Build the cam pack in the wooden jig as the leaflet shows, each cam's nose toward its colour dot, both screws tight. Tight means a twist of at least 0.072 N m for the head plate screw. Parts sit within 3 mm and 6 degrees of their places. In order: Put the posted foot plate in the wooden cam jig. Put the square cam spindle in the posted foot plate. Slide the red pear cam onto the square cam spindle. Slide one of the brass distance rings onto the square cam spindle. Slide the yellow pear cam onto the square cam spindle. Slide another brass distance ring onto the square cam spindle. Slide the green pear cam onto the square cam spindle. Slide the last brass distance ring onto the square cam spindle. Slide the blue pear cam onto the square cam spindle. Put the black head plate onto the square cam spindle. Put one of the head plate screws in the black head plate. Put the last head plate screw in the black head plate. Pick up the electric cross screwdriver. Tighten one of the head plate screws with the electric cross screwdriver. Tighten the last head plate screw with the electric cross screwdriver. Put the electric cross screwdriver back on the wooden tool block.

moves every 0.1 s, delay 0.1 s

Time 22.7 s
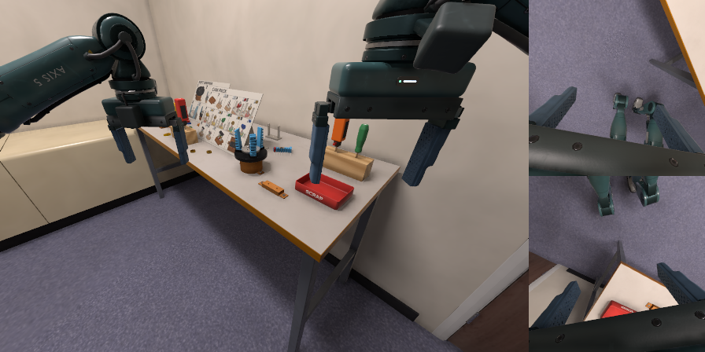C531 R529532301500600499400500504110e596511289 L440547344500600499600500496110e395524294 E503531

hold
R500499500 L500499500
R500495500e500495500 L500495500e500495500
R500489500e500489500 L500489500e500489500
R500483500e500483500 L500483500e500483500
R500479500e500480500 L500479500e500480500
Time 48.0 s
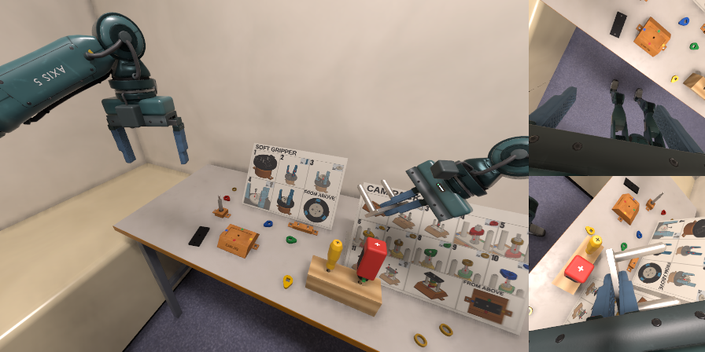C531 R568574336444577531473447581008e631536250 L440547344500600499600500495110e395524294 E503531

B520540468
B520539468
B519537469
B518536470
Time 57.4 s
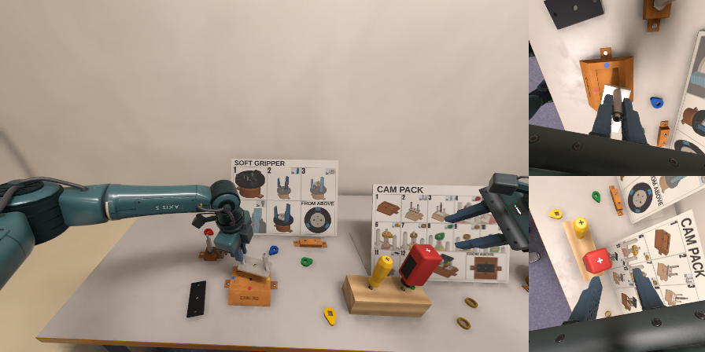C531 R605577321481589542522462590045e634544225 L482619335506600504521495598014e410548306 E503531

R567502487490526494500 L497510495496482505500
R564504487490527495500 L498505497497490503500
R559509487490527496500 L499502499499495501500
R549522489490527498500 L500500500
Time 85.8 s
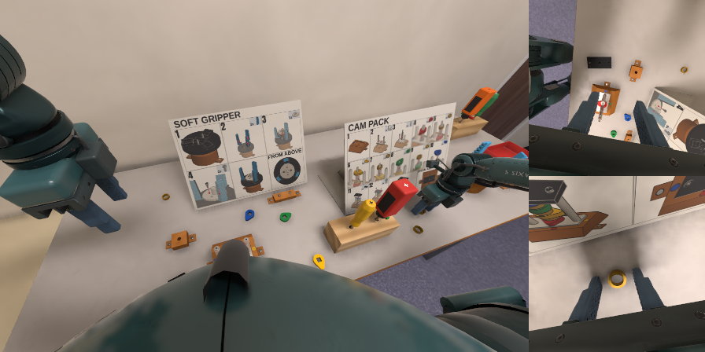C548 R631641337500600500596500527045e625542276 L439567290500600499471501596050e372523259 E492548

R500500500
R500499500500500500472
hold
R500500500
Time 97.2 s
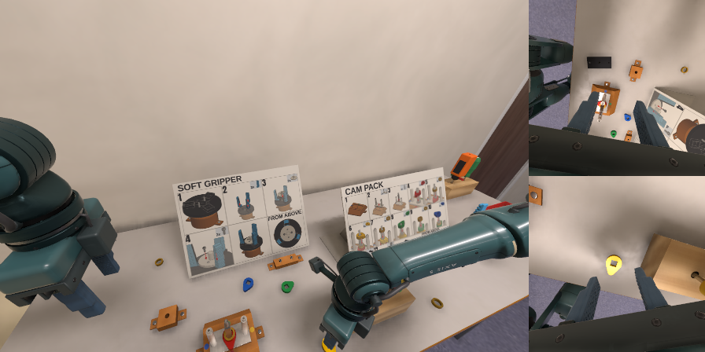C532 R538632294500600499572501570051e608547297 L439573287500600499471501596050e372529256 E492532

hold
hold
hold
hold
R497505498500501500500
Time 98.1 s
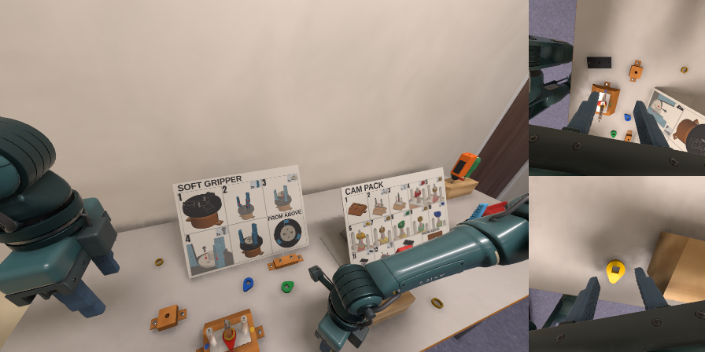C532 R537640293500600499574500567051e604551300 L439573287500600499471501596050e372529256 E492532

R500519499
R500513500
R500508500
hold
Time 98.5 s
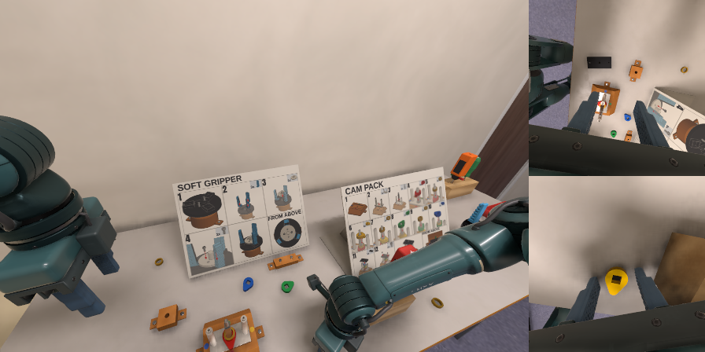C532 R537646292500600499575500566051e603555300 L439573287500600499471501596050e372529256 E492532

hold
R500500500500500500472
hold
hold
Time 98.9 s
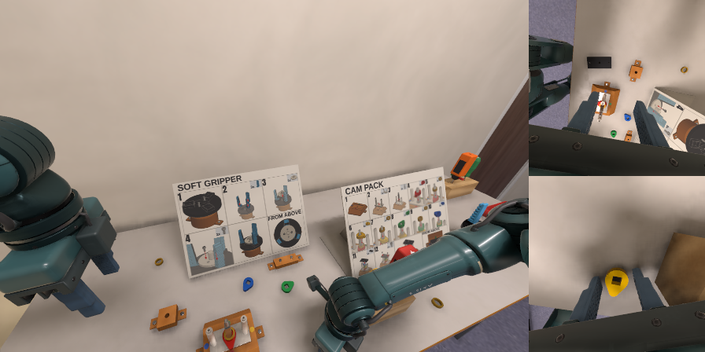C532 R537646292500600499575500566035e603555300 L439573287500600499471501596050e372529256 E492532

hold
hold
hold
R500500500500500500492
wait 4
R500495500
R500488500500499500500
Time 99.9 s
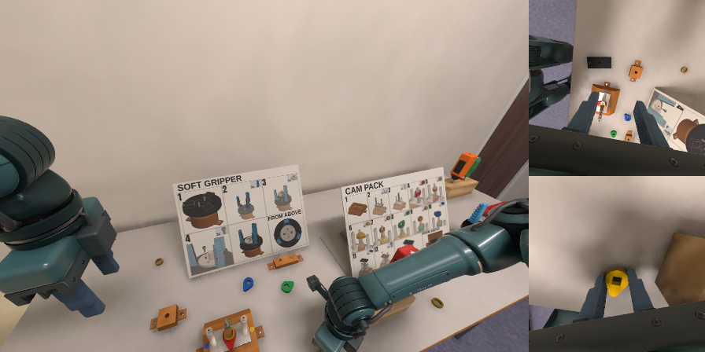C532 R537646292500600499575500566030e603554300 L439573287500600499471501596050e372529256 E492532

R498475500500495500500
R496463500500490500500e502477501
R493451500500481500500e500467503
R490443500500473500500
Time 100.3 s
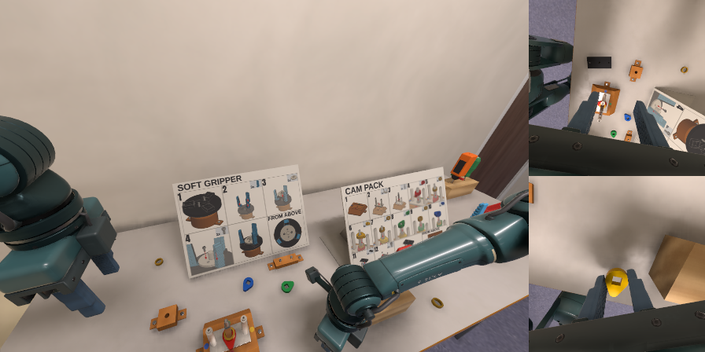C532 R535631292500600500564500577030e604545300 L439573287500600499471501596050e372529256 E492532

R486441500500468499500
R482444500499467499500
R471457500499466499500
R458472501500466500500e457478525
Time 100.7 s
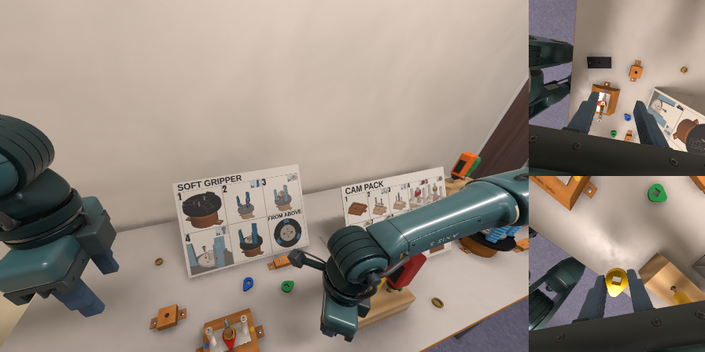C532 R528609292501600500523500597030e599531303 L439573287500600499471501596050e372529256 E492532

R445487502500465500500e441486531
R438495502500466500500e431493528
R435500501500466500500
R435501502500466501500
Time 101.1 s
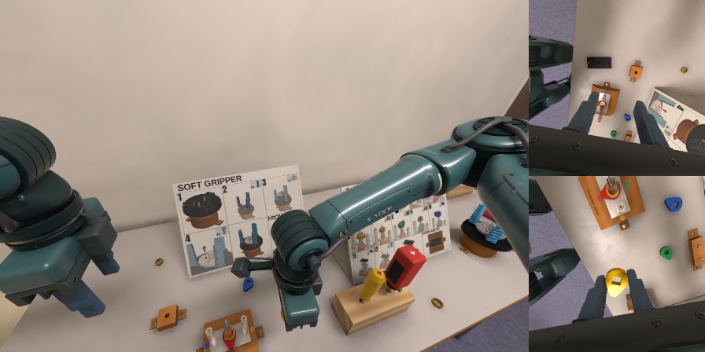C532 R504606293502600500474500596030e572528315 L439573287500600499471501596050e372529256 E492532

R439505502500467501500
R446509502500470501500
R460512501500477501500
R474512501500485501500
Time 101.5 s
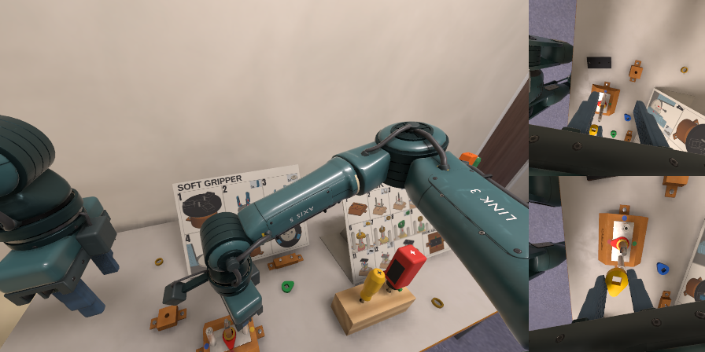C532 R481609293501600500434501575030e550532317 L439573287500600499471501596050e372529256 E492532

R488508501500493500500
hold
hold
hold
hold
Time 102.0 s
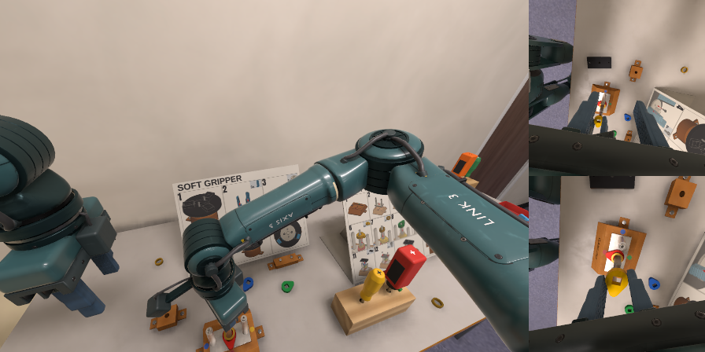C532 R479611293501600500431501573030e546534317 L439573287500600499471501596050e372529256 E492532

R500504500
R501508500500499500500
R501513501
R500516501
R500517500
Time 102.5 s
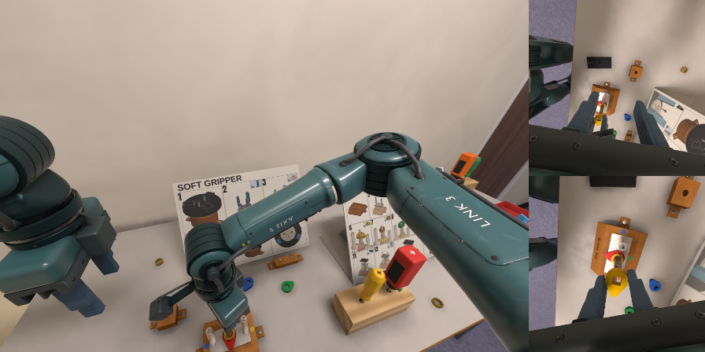C532 R479615293501600500431501572030e546537317 L439573287500600499471501596050e372529256 E492532

R500517500
R500516500
R500516500
R500517500
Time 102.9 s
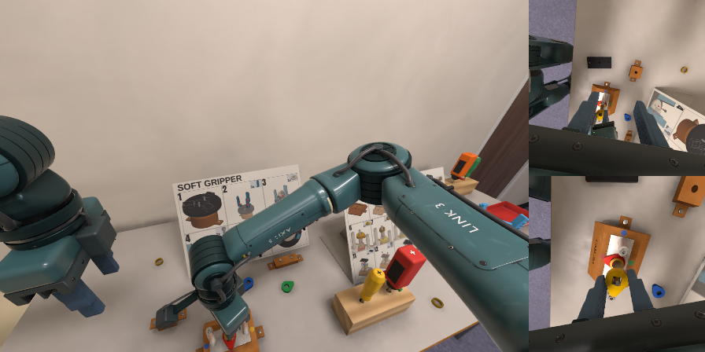C532 R479622293501600500431501572030e545541317 L439573287500600499471501596050e372529256 E492532

R500517500500501501500
R500517500e498506500
R500516500e496507499
R500513500
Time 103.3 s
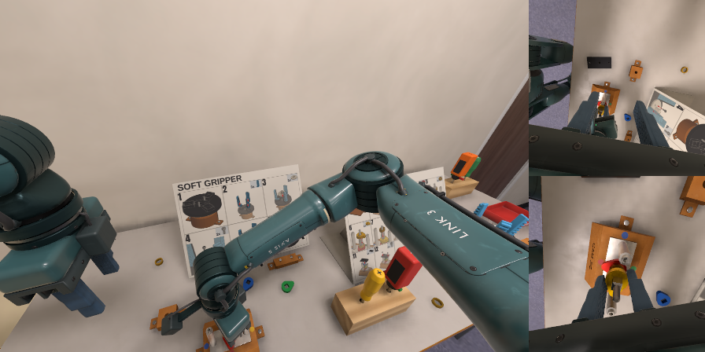C532 R479628293500600500431500573030e544544317 L439572287500600499471501596050e372528256 E492532

R500509500
R500505500
R501502500
hold
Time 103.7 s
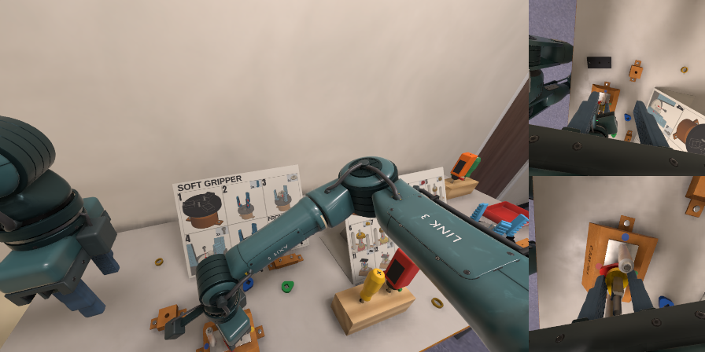C532 R479632293500600500431500573030e544546317 L439573287500600499471501596050e372529256 E492532

hold
R500500500
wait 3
R500500500500500500514
R500500500500500500510
hold
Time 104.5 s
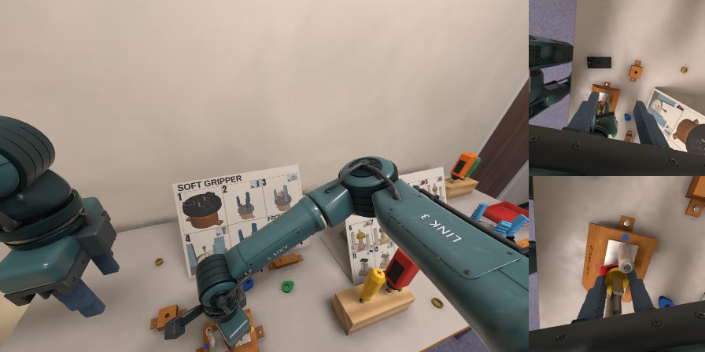C532 R479632293500600500431500573039e544546317 L439573287500600499471501596050e372529256 E492532

hold
R500498500
R501492500
R501483500
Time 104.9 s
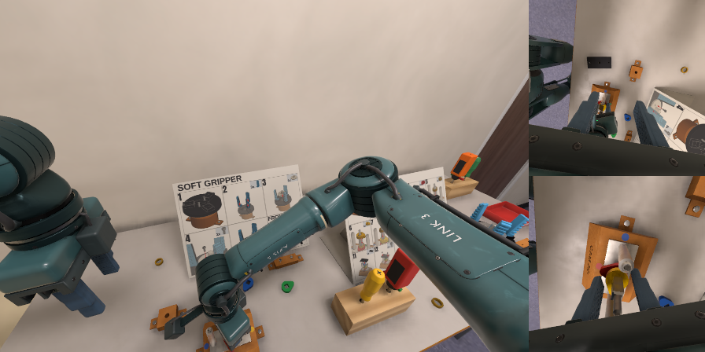C532 R479630293500600500431500573040e544545317 L439573287500600499471501596050e372529256 E492532

R500470500
R501460500500502500500
R507453502500504500500
R515450503500508500505
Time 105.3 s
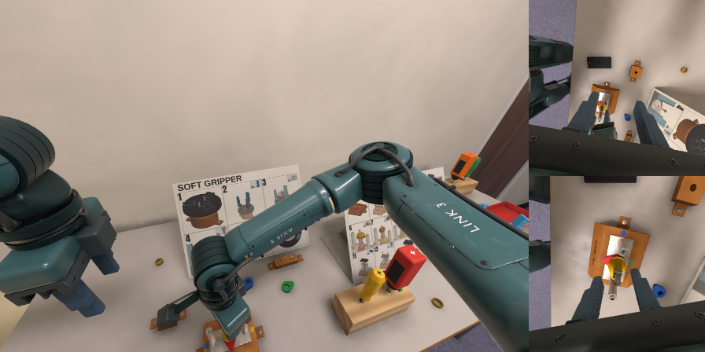C532 R480615294500600500433500575040e548536318 L439573287500600499471501596050e372529256 E492532

R524448504500513500500
R531448505500517500500
R535447505500519500500e544467490
R538449506499520500500e547470486
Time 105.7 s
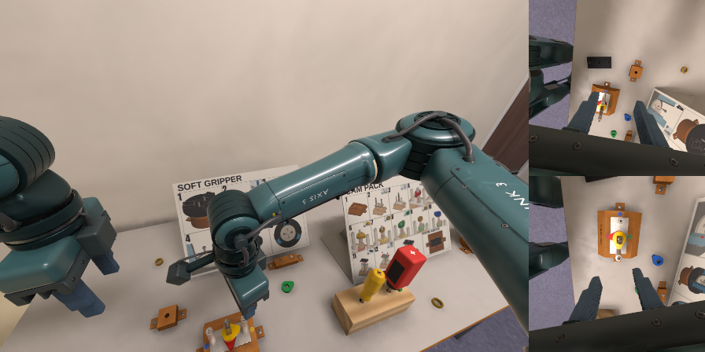C532 R492594296500600500451499587045e563523315 L439573287500600499471501596050e372529256 E492532

R542455506499520500500e549476482
R547466507499519499500
R554479509500519499500
R559490510500520499500
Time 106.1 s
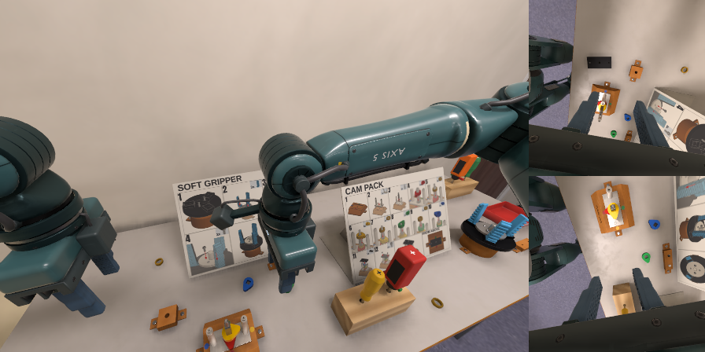C532 R514578299500600500480500598045e586517307 L439573287501600499471501596050e372529256 E492532

R564497510500520500500
R565500510499520500500e562516457
R566502511499520499500e557519452
R565501511500520499500e550523449
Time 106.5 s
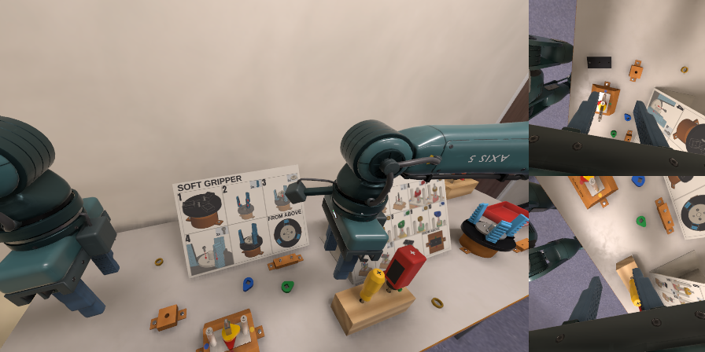C532 R537578303499600500505500600045e611523290 L439573287500600499471501596050e372529256 E492532

R566501510500520499500e542526447
R566501510500520499500
R566502510499520499500
R566501511500520499500
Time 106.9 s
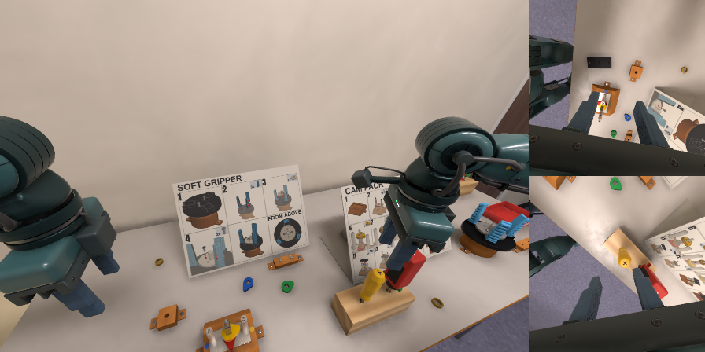C532 R563578307499600500533500594045e627535268 L439573287501600499471501596050e372529256 E492532

R565501511500520499500
R564504510500520499500
R560511509499520499500
R553522509499520499500
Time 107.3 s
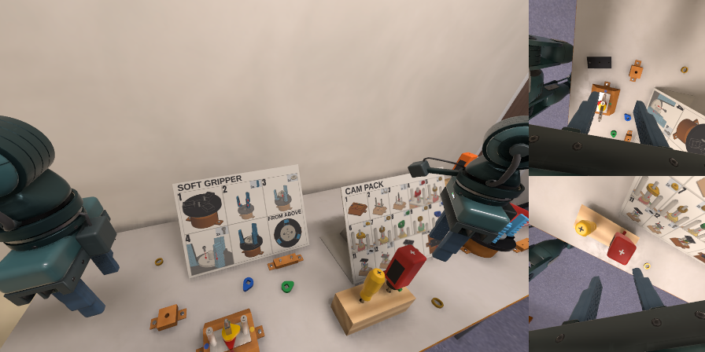C532 R589579312499600500558501582045e631543252 L439573287500600499471501596050e372529256 E492532

R543537508500520499500
R535549506500519499500e500512482
R530557504500519499500
R528560505500520499500
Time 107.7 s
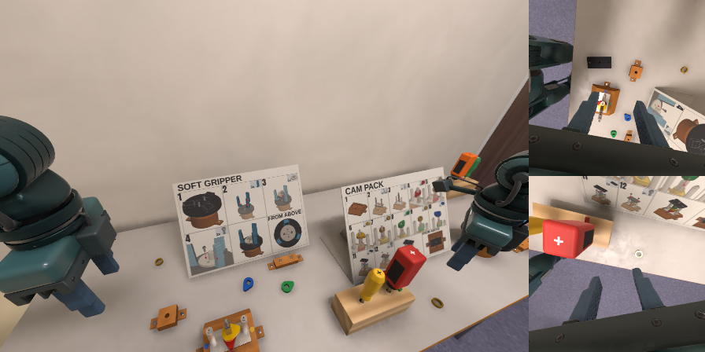C532 R605600315499600500580501560045e632547244 L439573287500600499471501596050e372529256 E492532

R528561504500520499500
R527560504501519499500
R525558503501518499500
R523551503500516499500
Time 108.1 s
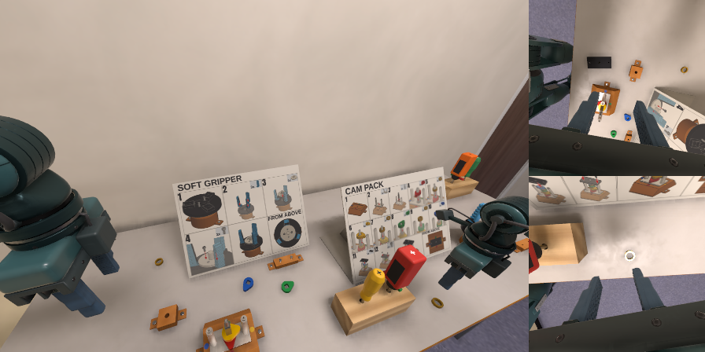C532 R614622316499600500592501539045e632546245 L439573287500600499471501596050e372529256 E492532

R517537503500512499500
R511523502501508499500
R505511500
hold
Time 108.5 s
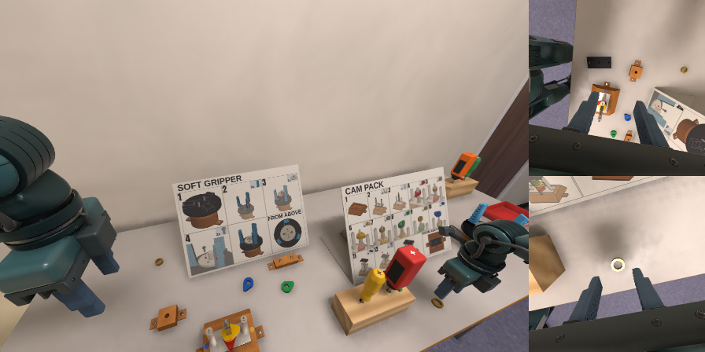C532 R619633317500600500596500527045e632546249 L439573287500600499471501596050e372529256 E492532

R500500500500500500500
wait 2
R500506500
R500513500
R501522499
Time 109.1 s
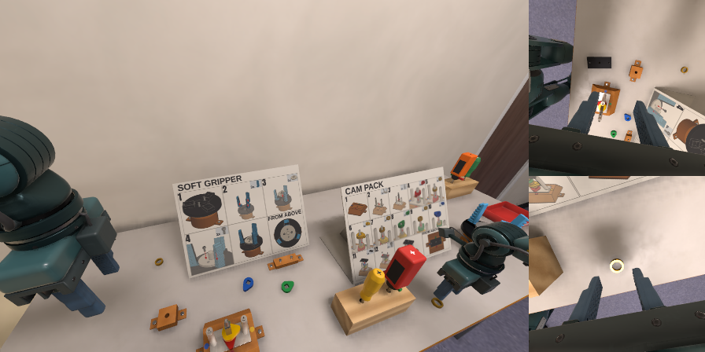C532 R619635317500600500596500527045e632545251 L439573287500600499471501596050e372529256 E492532

R501525500
R501524499
R500518500
R500511500
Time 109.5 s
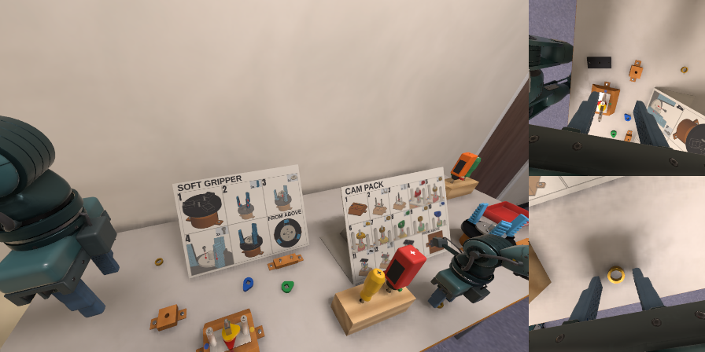C532 R620645317500600500596500527045e631545256 L439573287500600499471501596050e372529256 E492532

R500506501
R500503500
hold
hold
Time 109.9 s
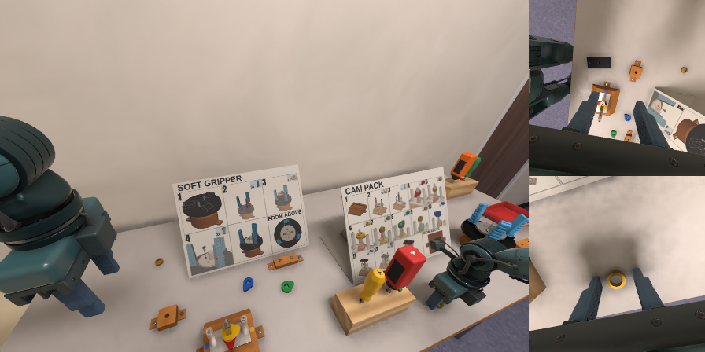C532 R620647317500600500596500527045e630545258 L439573287500600499471501596050e372529256 E492532

R500500500500500500472
hold
hold
hold
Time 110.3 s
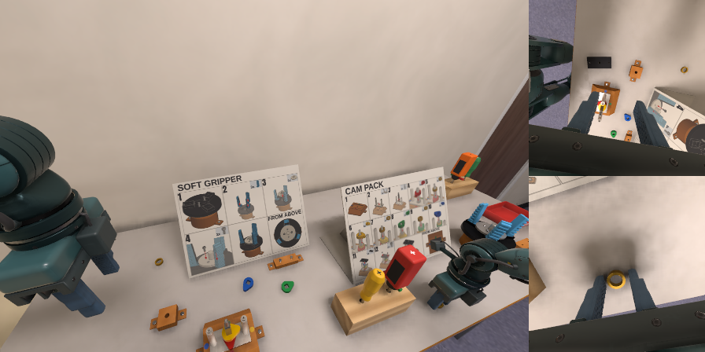C532 R620647317500600500596500527024e630545258 L439573287500600499471501596050e372529256 E492532

hold
hold
R500500500500500500493
R500500500500500500504
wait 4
R500495500
R499488500
R497476500500498500500
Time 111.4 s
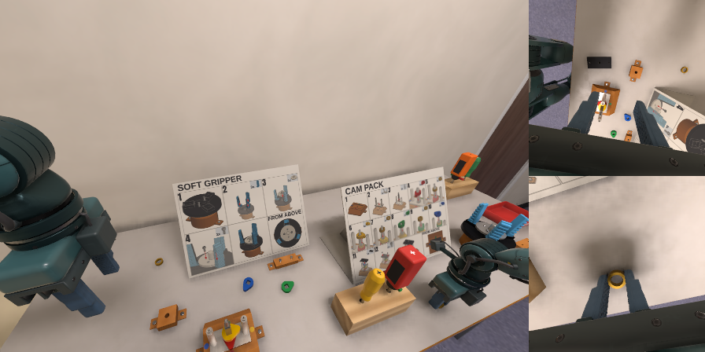C532 R619644317500600500596500527023e631545256 L439573287500600499471501596050e372529256 E492532

R494465499500496500500
R488454498500492500500
R483447498500489500500
R479443497499487500500
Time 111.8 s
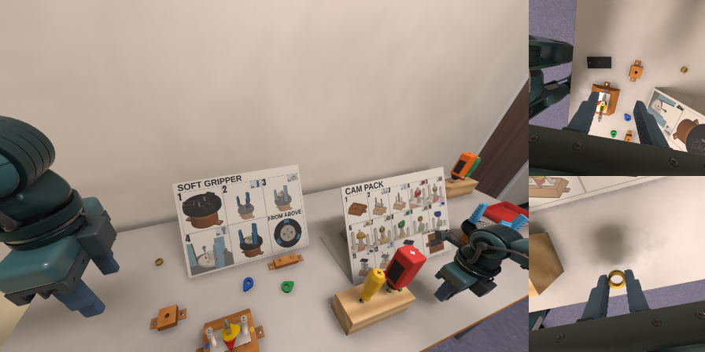C532 R615626316500600501593499537023e632545247 L439573287500600499471501596050e372529256 E492532

R478441497499486500500
R477440497499485500500
R477441496499486500500
R477441496499486501500
